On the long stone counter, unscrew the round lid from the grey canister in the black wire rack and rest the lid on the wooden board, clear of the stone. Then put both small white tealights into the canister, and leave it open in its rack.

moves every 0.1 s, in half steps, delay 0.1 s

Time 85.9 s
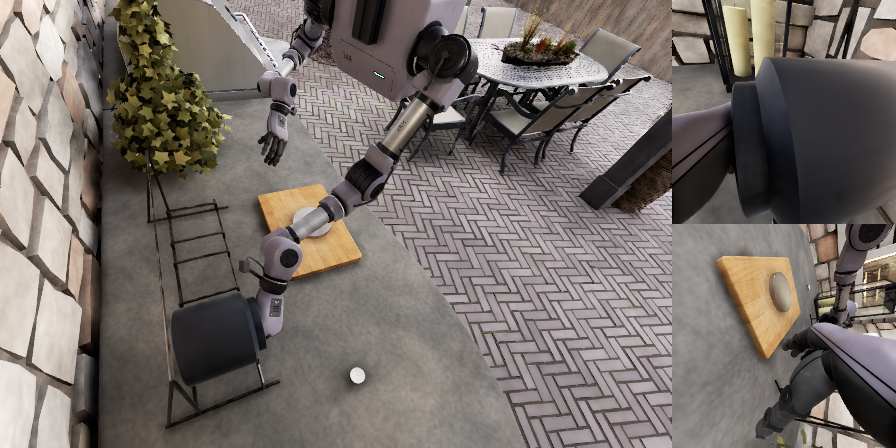C548 R464678484445580475549506413096t515487623i526606624m505606625r484606622l460602603e490620592 L470689321440577478460495591021t515481625i522434626m505455563r488458556l472461551e541640416

hold
hold
L500500500
hold
Lt503490498r500499499l500499500
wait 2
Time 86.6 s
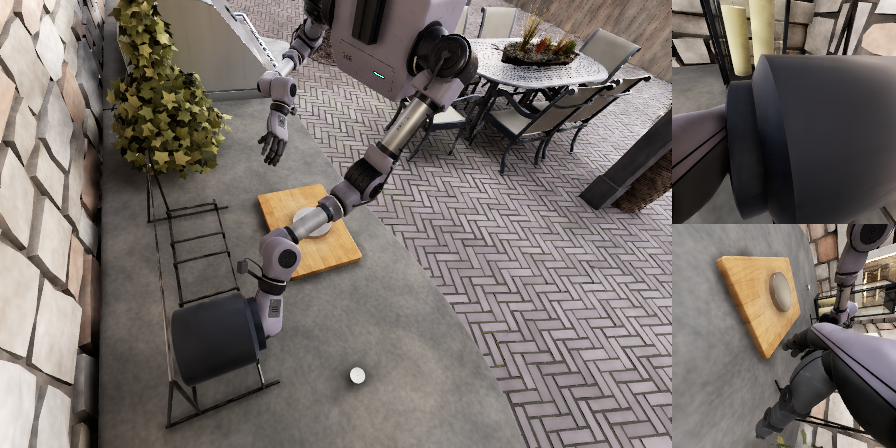C548 R464678484445580475549506413096t515487623i526606624m505606625r484606622l460602603e490620592 L470689321441578479460494591021t515481625i522434626m505455563r488458556l472460551e540640416

hold
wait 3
Lt500493499i499507498
L502500502t500498500i500502500
Lt500501500i500499500
L502500502
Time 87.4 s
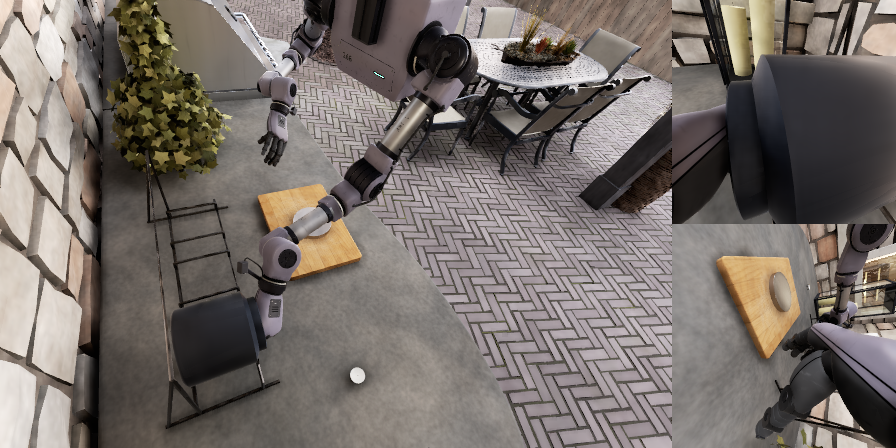C548 R464678483445580475549506413096t515487623i526606624m505606625r484606622l460602603e490620592 L470689321441578479460494591022t515482624i522434626m505455563r488457555l472460551e541640416

L502500500t501501500i500499500
L506498501
L524484508495500509500t500503500i500497500
L546470519493500519500t500506500i501492500m500501504r500501503l500501503
L572464533494500515500t499505500i501490500m500501507r500501505l501502505
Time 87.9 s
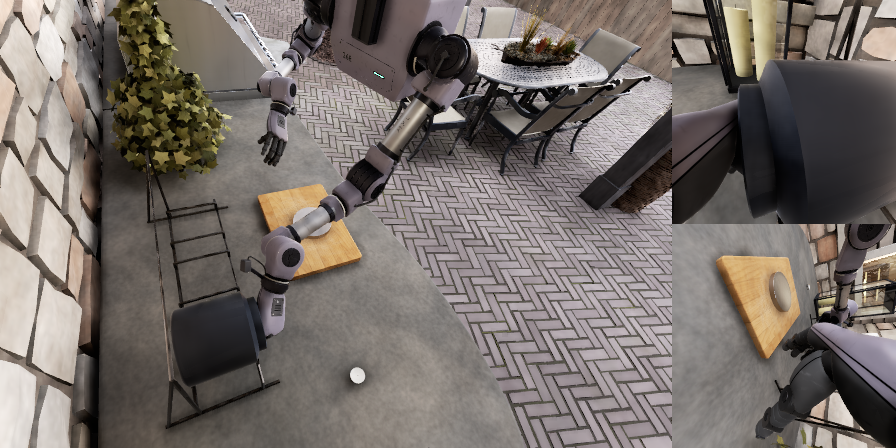C548 R464678483445580475549506413096t515487623i526606624m505606625r484606622l460602603e490620592 L472687322439576478460495591025t516484624i522432626m505455563r488457555l472460551e544642418

L589460539497500509500t499502500m500501507r500501505l501502506
L602472541500498502500t499499500m500500506r500501505
L611488533501498496500t500498500m500500504r500501505l500501503
L608504503506494489500t500497500r500501504
L606514469511488482500r500501503
